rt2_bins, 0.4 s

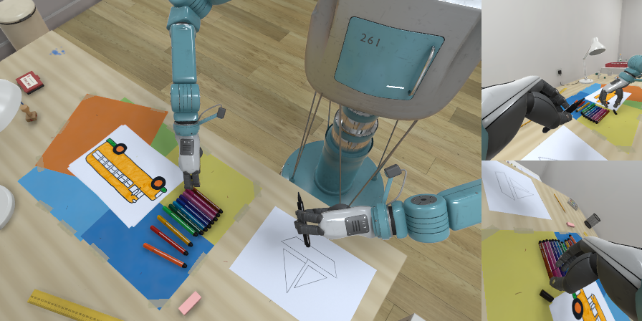R 467 -357 60, 0 0 -100, 94 33 0, 24, tips 15 28 124, 21 66 126, 4 67 125. L 531 -50 205, -20 -67 -71, -76 57 -32, 6, tips 15 -36 124, 22 -56 125, 4 -57 125. Camera 850 -40 875, -49 -23 -84, -40 92 -2

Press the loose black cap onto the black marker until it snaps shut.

0 128 128 128 128 128 128 191 128 128 128 128 128 128 128 128 128 128 126 138 137 94 83 255 128 128 128 128 128 128 128 128 128
